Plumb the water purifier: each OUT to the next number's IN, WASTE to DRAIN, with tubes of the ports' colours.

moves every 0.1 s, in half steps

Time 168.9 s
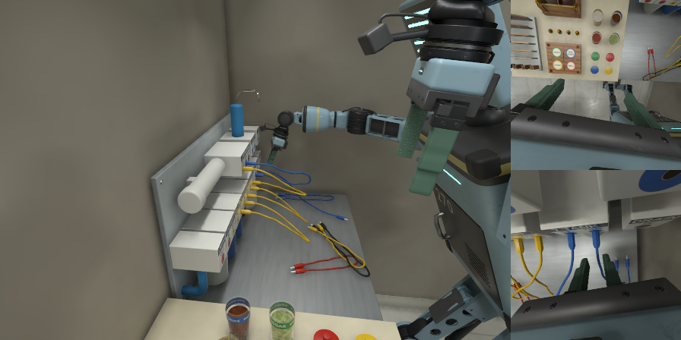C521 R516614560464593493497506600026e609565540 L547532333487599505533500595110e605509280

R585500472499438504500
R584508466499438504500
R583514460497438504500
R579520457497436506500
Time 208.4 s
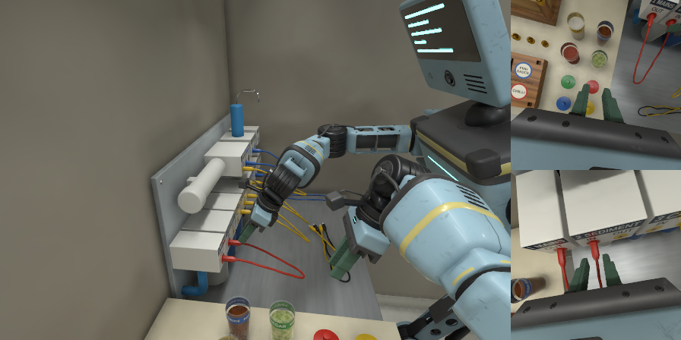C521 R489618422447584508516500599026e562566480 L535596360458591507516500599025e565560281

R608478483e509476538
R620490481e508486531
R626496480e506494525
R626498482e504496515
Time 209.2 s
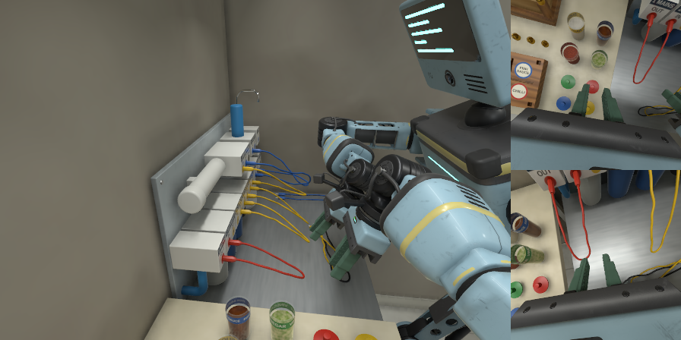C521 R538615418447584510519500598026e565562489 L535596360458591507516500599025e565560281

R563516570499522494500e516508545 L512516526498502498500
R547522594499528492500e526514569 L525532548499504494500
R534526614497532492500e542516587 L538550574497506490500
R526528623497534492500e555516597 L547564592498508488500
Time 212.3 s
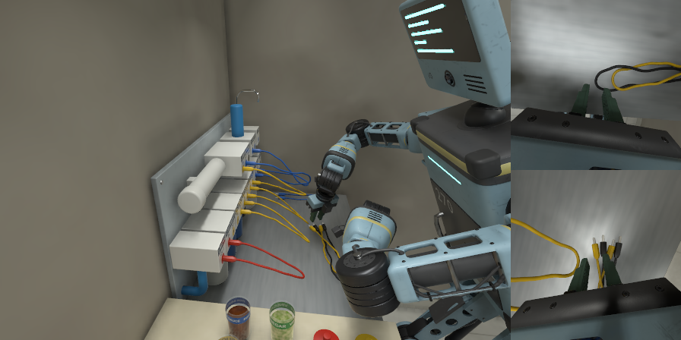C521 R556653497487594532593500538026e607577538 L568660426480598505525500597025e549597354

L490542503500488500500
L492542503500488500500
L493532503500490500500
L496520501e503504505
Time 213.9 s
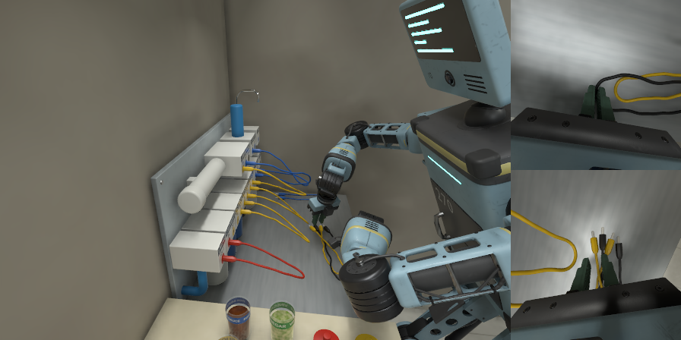C521 R557656493489595529593500536021e606579537 L566669427480598503516500599006e552602354

R519536440488510496500
R515538450490508497500
R509534467494504497500e482518485
R504526484496502499500e489508490
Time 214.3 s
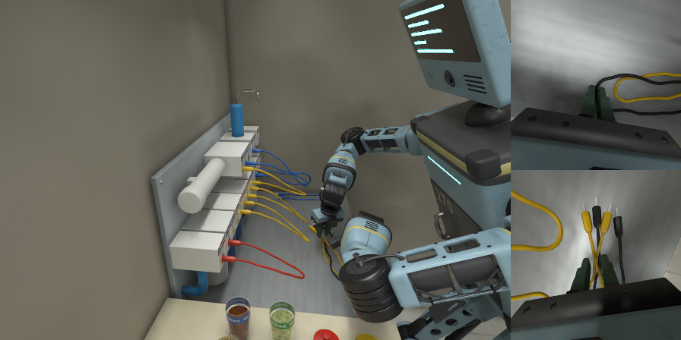C521 R560664483492597524595500531021e601584533 L566669427480598503516500599006e552602354

R503518494
hold
hold
hold
R500500502500500500479
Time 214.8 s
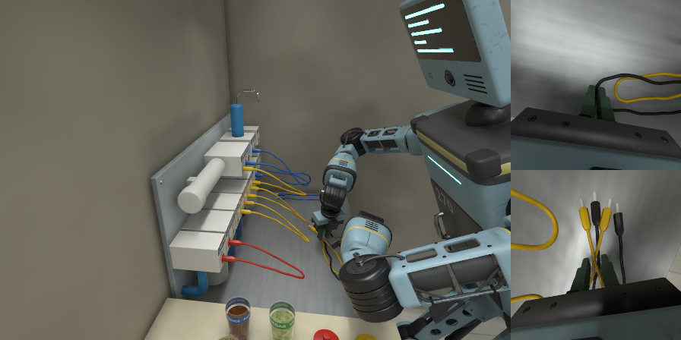C521 R560665483492597523595500531021e601585532 L566669427480598503516500599006e552602354

hold
hold
R500500500
hold
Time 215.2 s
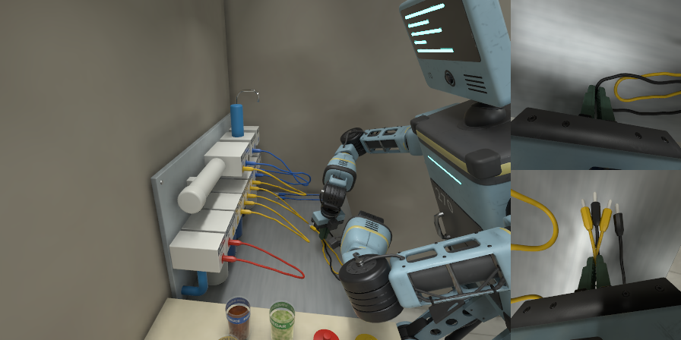C521 R560665483492597523595500531004e601585532 L566669427480598503516500599006e552602354

hold
R500482500
R502464502
R512452512
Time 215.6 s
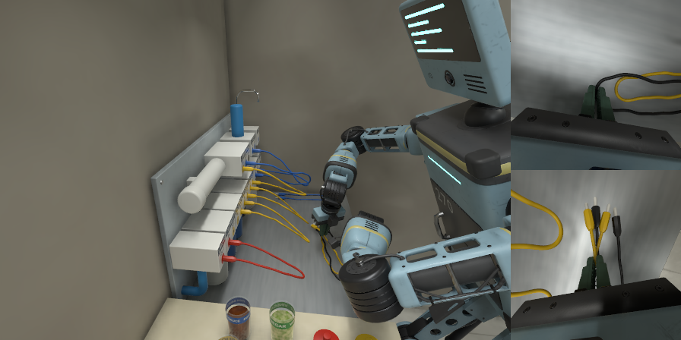C521 R561660483492597523595500531004e602583533 L566669427480598503516500599006e552602354

R526452528
R548468556
R568490575
R567510570
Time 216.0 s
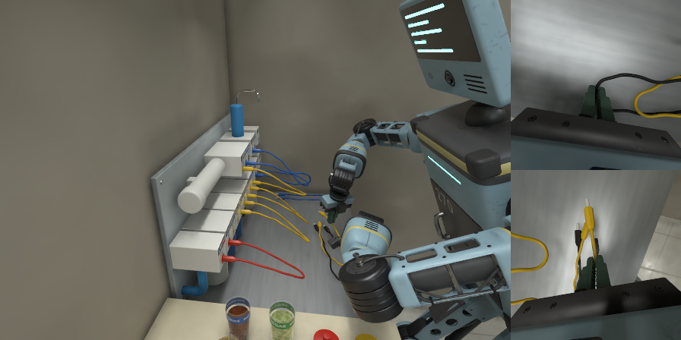C521 R572655496492597523595501531004e617578542 L566669427480598503516500599006e552602354

R551520552
R526534528e527496508
R509542509
R500536500
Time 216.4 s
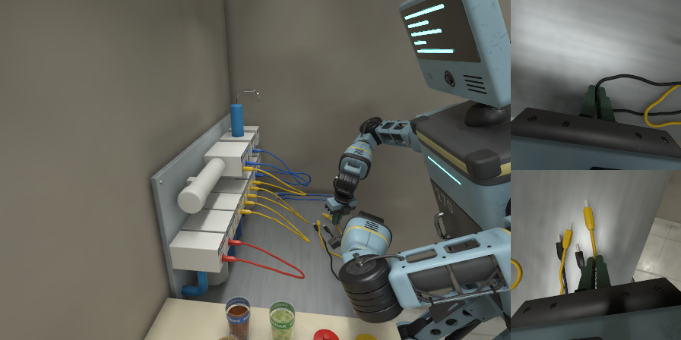C521 R577663501492597524595500531004e624578544 L566669427480598503516500599006e552602354

R500524500500500500522
R500512500
hold
hold
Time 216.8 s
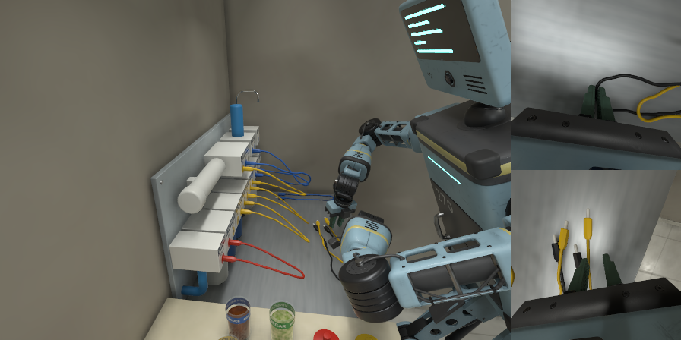C521 R577665501492597523595500531026e624579544 L566669427480598503516500599006e552602354

R500498500
R500480502
R497462510502500500500
R487454536508500501500
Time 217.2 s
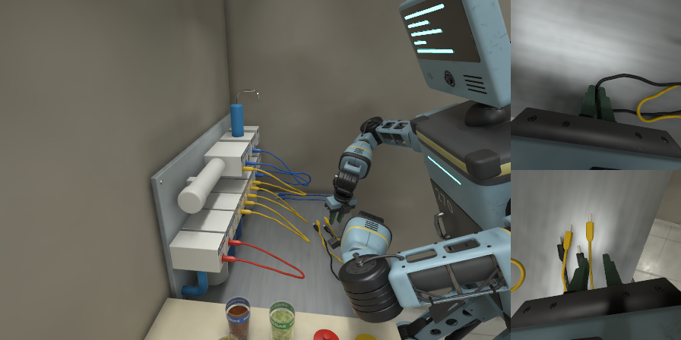C521 R577659503492597525595500531026e626577545 L566669427480598503516500599006e552602354

R478458566514500504500
R479468564512500504500
R487480547510500503500
R492490525
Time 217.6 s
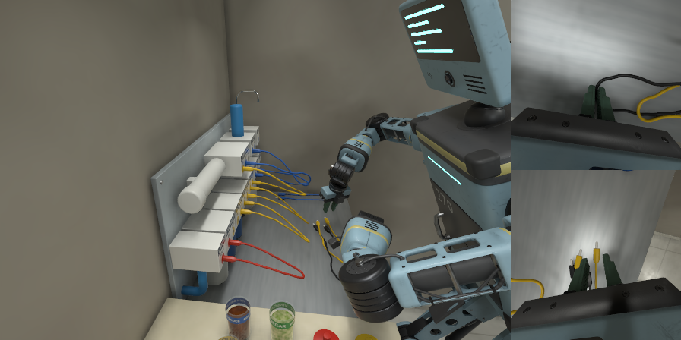C521 R573653515489594532595500531026e632573546 L566669427480598503516500599006e552602354

hold
hold
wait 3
R500502498
hold
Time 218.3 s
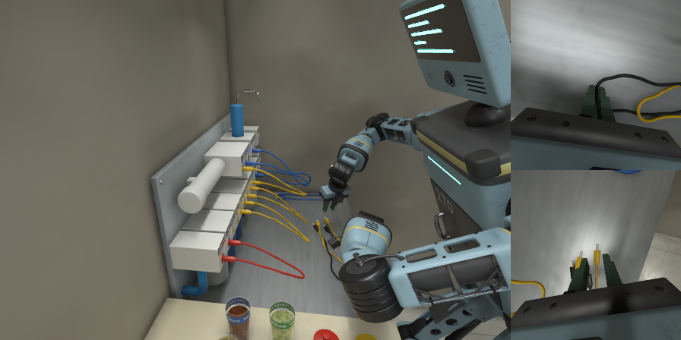C521 R573653515489594532595500531026e631573546 L566669427480598503516500599006e552602354

hold
hold
R498524498502514500500
R499546494504528501500
R499560496504532501500e452526485
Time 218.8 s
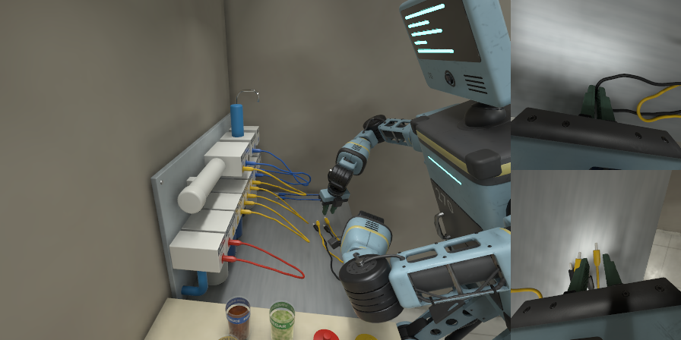C521 R573658515492594535598500521026e627576545 L566669427480598503516500599006e552602354

R498560500504528501500
R497544504502518500500
R501526506
R499510506
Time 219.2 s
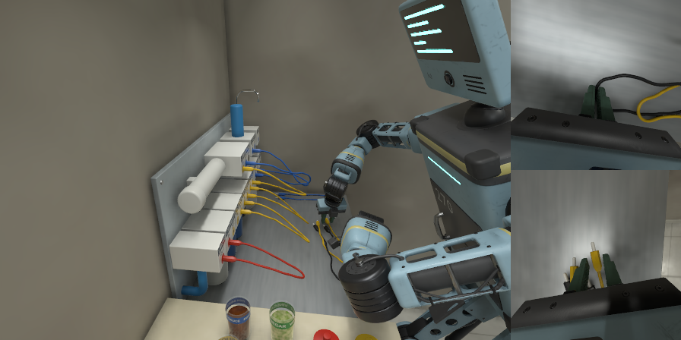C521 R572668515497593537600500507026e621580543 L566669427480598503516500599006e552602354

hold
R500500500
R500500500500500500474
hold
hold
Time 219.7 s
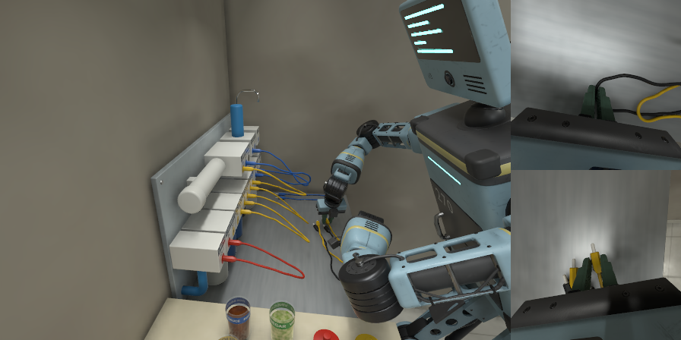C521 R572669516497593537600500507015e621580543 L566669427480598503516500599006e552602354

hold
hold
hold
R500482500
R500460500
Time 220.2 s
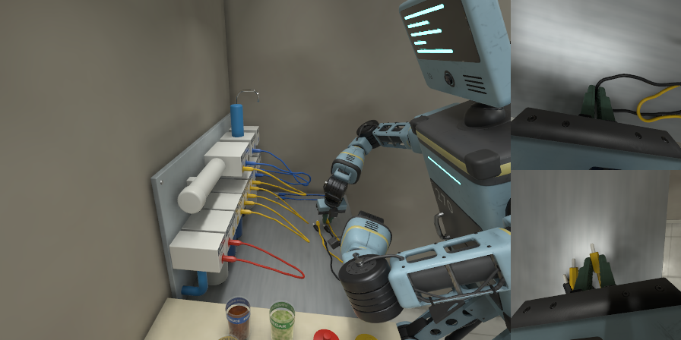C521 R572667515497593537600500507014e622580543 L566669427480598503516500599006e552602354

R500436498
R499418496502498500500
R497408492502494498500
R496406487504492499500e505468505
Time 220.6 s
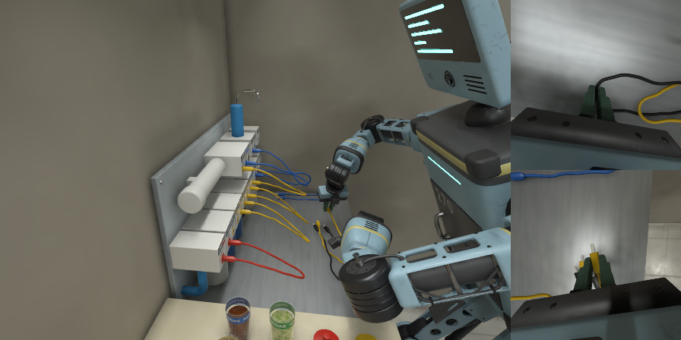C521 R572650514497593537600500509014e626574545 L566669427480598503516500599006e552602354

R494406485504490501500e500468502
R494406483506488501500e496470501
R495406481506488501500
R491404478504488501500
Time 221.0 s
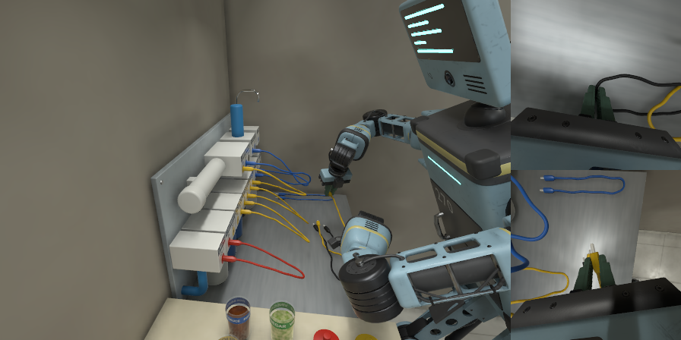C521 R571627510492591540598501519014e625566546 L566669427480598503516500599006e552602354

R489408478504486499500
R485412478506484501500
R481416477504482501500
R479418477504480501500
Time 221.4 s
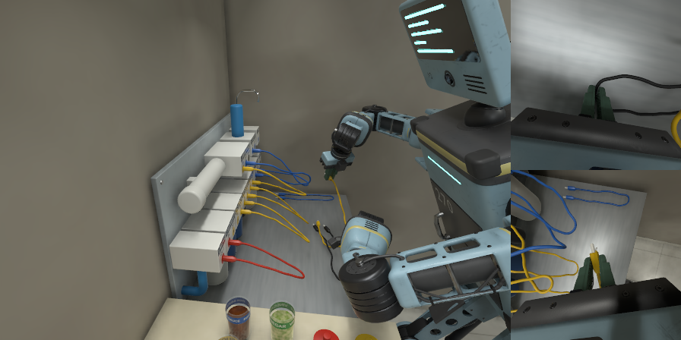C521 R568610506487590542596500529014e621562545 L566669427480598503516500599006e552602354

R475420474504478501500e468464487
R472424474504476501500e473454490
R470426473502476500500e476444486
R470426471502476502500e480440483 Le500500498
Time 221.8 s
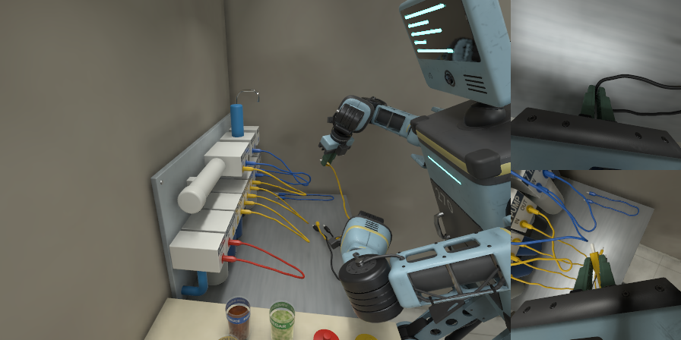C521 R562593500479589541589500546014e615553542 L566669427480598503516500599006e552602354

R470424471502476502500e484438482
R470426471502474502500e493434481
R468426473502474502500e493436477
R468426473502474502500
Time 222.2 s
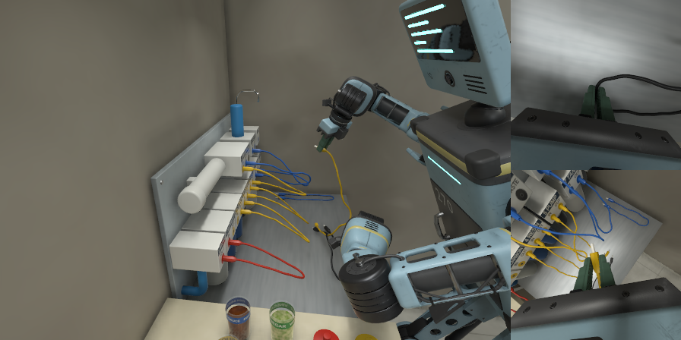C521 R556576493470588538578500562014e613539538 L566669427480598503516500599006e552602354

R467430475502474502500
R467432477502472502500
R467432479502472502500
R464434481502472502500
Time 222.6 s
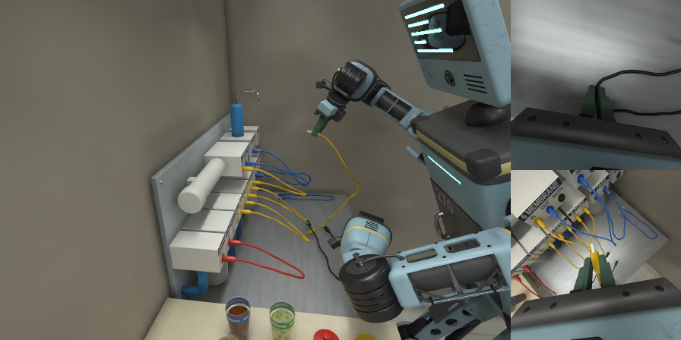C521 R549561488461587532564500577014e610533534 L566669427480598503516500599006e552602354

R464438483502470502500e492476485
R464438483502470502500e494476485
R464438483502470502500e490480484
R466442485502470502500e488484484
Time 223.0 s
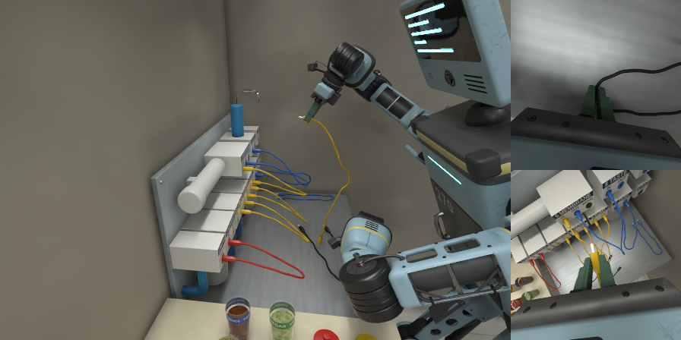C521 R541547484454586523545500589014e608528530 L566669427480598503516500599006e552602354

R473454488502478502500e494486489
R483472491500486502500
R491486495500492502500
hold
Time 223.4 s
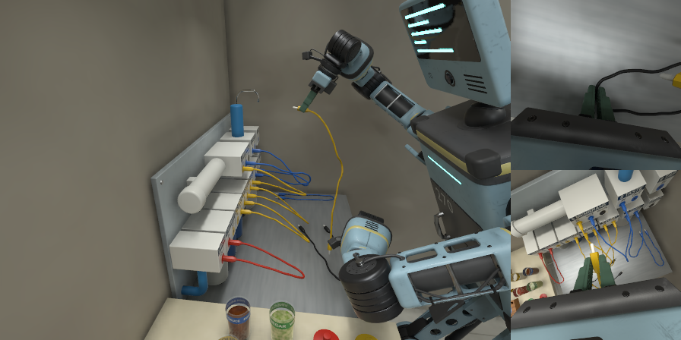C521 R537540482450585517533500594014e606526528 L566669427480598503516500599006e552602354

hold
hold
hold
hold
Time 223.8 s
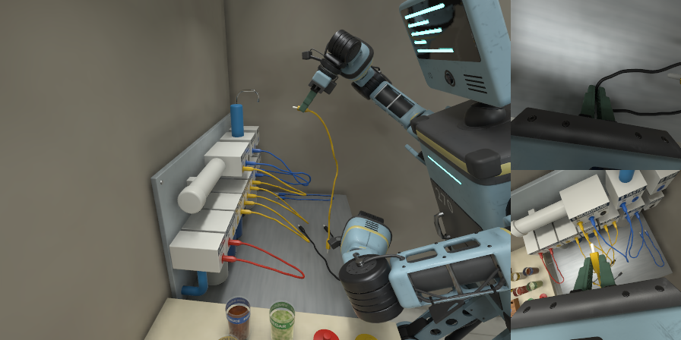C521 R537540482450585517533500594014e606526528 L566669427480598503516500599006e552602354

hold
hold
hold
hold
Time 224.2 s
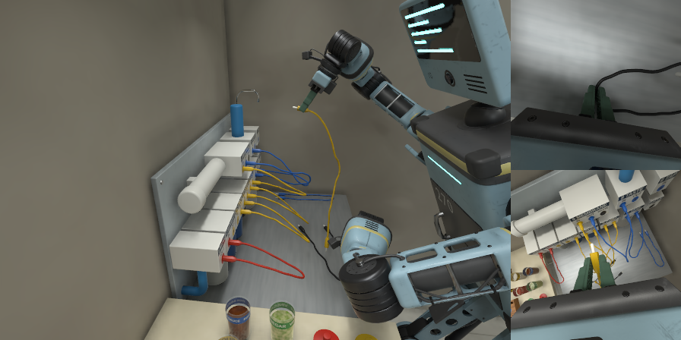C521 R537540482450585517533500594014e606526529 L566669427480598503516500599006e552602354

hold
hold
hold
hold
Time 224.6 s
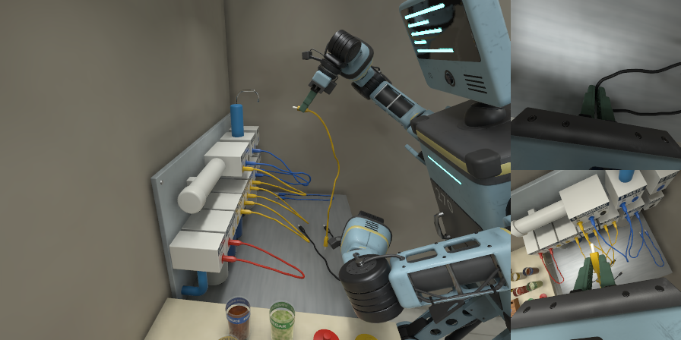C521 R537540482450585517533500594014e606526529 L566669427480598503516500599006e552602354

hold
hold
hold
hold
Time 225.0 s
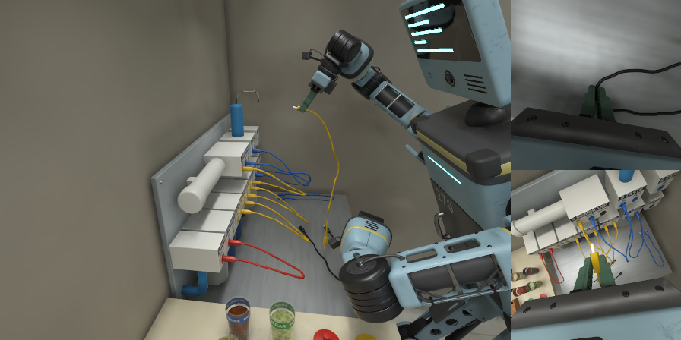C521 R537540482450585517533500594014e606526529 L566669427480598503516500599006e552602354

hold
hold
hold
hold
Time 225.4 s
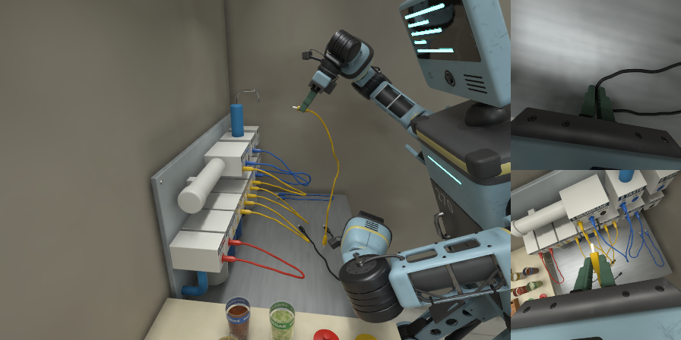C521 R537540482450585517533500594014e606526529 L566669427480598503516500599006e552602354

hold
hold
hold
hold
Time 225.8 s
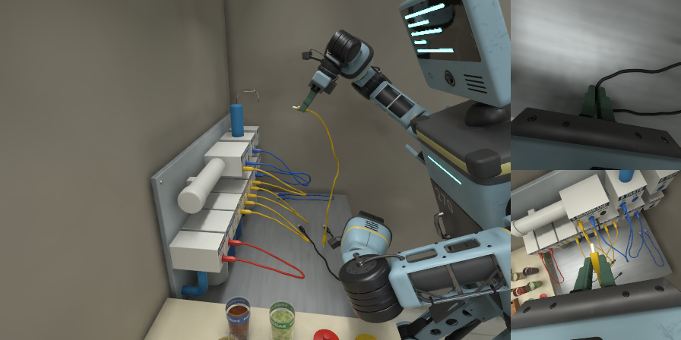C521 R537540482450585517533500594014e606526529 L566669427480598503516500599006e552602354

hold
hold
hold
hold
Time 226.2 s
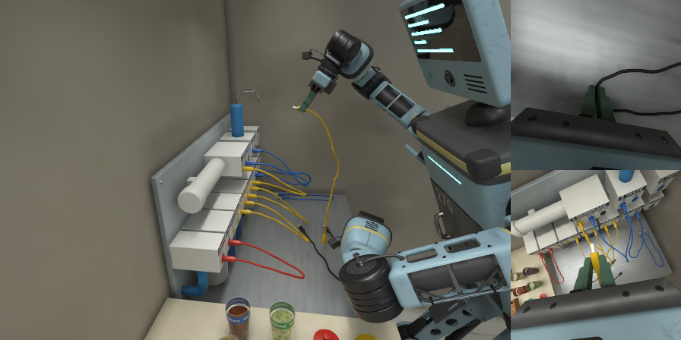C521 R537540482450585517533500594014e606526529 L566669427480598503516500599006e552602354

hold
hold
hold
hold
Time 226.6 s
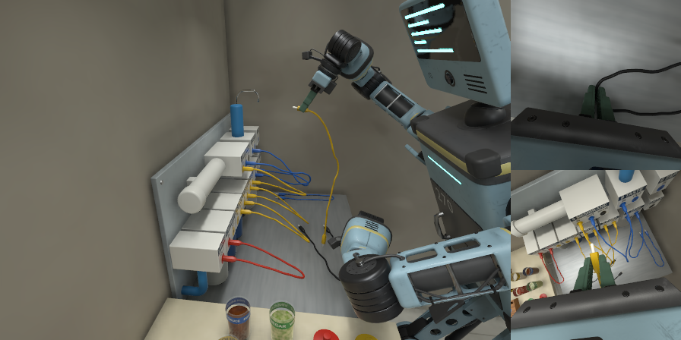C521 R537540482450585517533500594014e606526529 L566669427480598503516500599006e552602354

hold
hold
hold
hold
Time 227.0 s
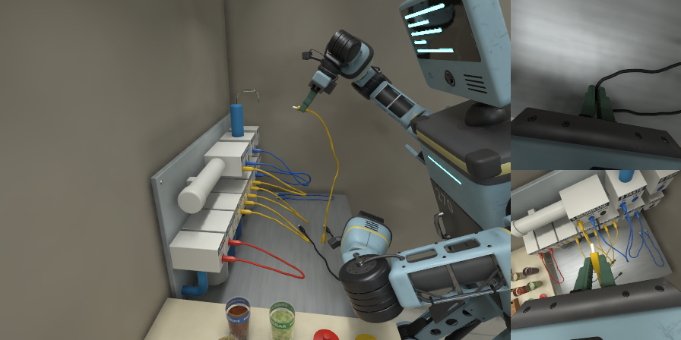C521 R537540482450585517533500594014e606526529 L566669427480598503516500599006e552602354

hold
L500500500500500500520
hold
hold
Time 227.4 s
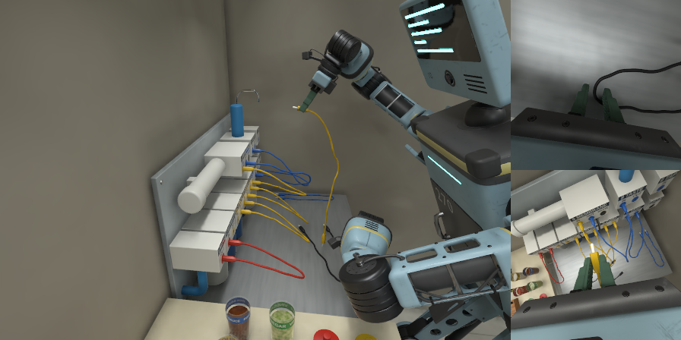C521 R537540482450585517533500594014e606526529 L566669427480598503516500599026e552602354

hold
L500490500
L500470500
R503500492498498498500 L497444492502502502500
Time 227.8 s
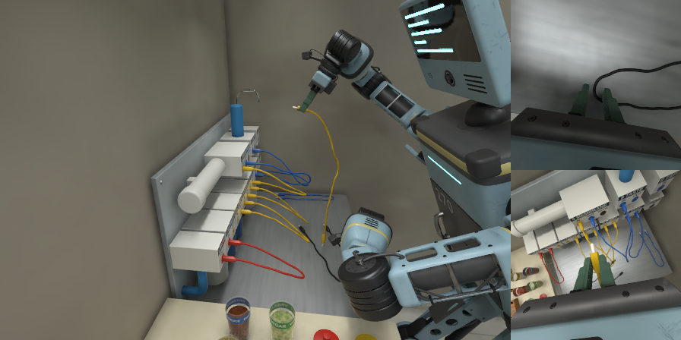C521 R537540482450585517533500594014e606526529 L566664427479598503517500599026e551601354

R505502477496498497500 L493422479500508502500e475456478
R509504455492496497500 L486410460500516500500e470442459
R512506435488492496500 L478406440500524502500e469436433
R515508423484490496500 L476406428500528502500e476434418
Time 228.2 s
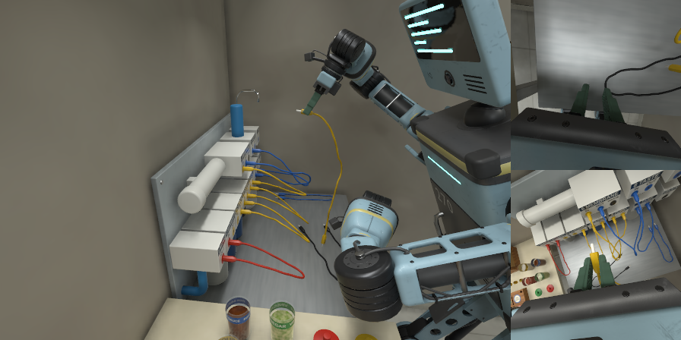C521 R539541471451587509529506596014e604525526 L563644417478597507530500595026e545589345

R516508419485490494500 L476406426500530502500e483432411
R516506421485490494500 L472406427500530502500e492430406
R516508421487490494500 L470408427500530502500e500432401
R517508422487490494500 L466408426500528502500e512436403
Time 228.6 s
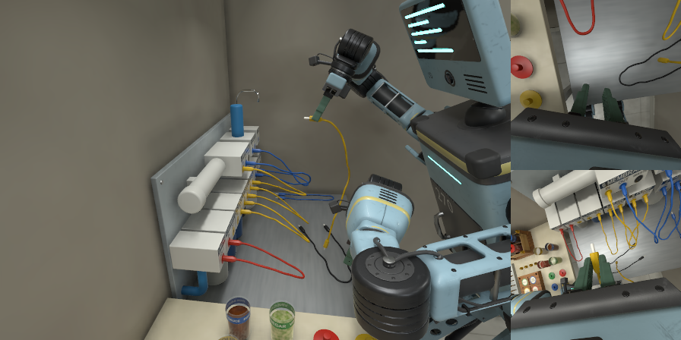C521 R543543454455589497522515596014e599523521 L557624401479597512551500586026e543574324

R517508422485490494500 L462408428500526500500e523440400
R514514429487492494500 L459408431500524500500e530444403
R509526441489492494500 L456410431500524500500e538452408
R502542458492494497500 L454410431498522502500e540458417
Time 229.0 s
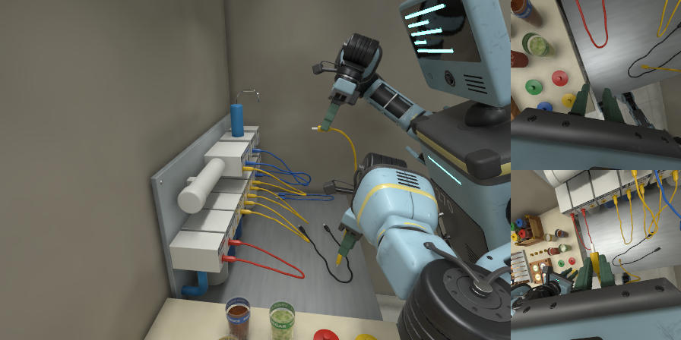C521 R545547439459590486517523596014e593522516 L548603385481597517566500575026e550562303

R495560477494496499500 L454410431498522502500e543462427
R487576492 L455410433498524500500e544464436
R477584503 L455410433500524500500e540474449
R468584510 L453410433500522500500e534480459
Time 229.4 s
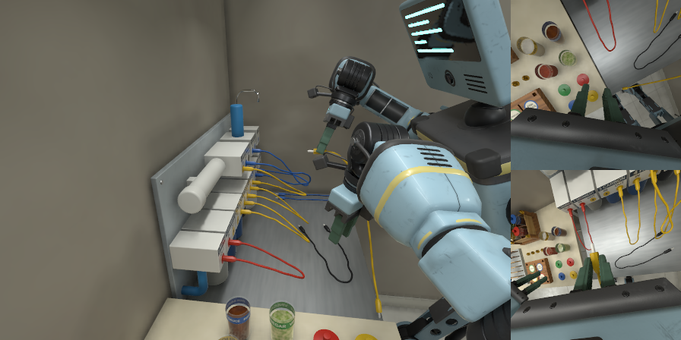C521 R541564438460590484516524596014e590529517 L539583370484597520578500562026e559555289

R461584515 L454412431498522500500e529480468
R455578518 L454410431500524502500e526474477
R451582519 L455414433500524500500
R449580519 L462424442498520500500
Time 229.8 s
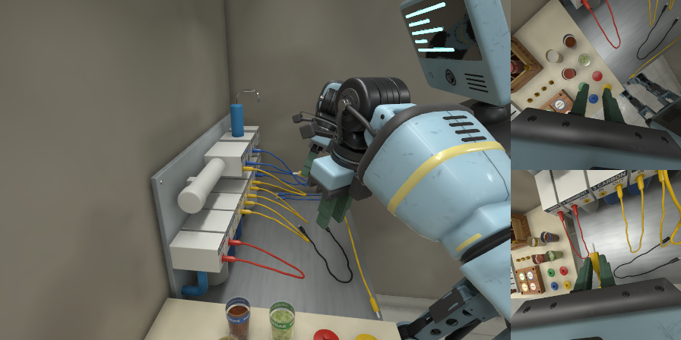C521 R531582442460590484516524596014e587539520 L529564355488597523588500548026e565550283

R447580519 L474444458498514500500
R447580519500500500500 L485468478500508500500
R447580517e486542498 L493488491
R447578517e486540496
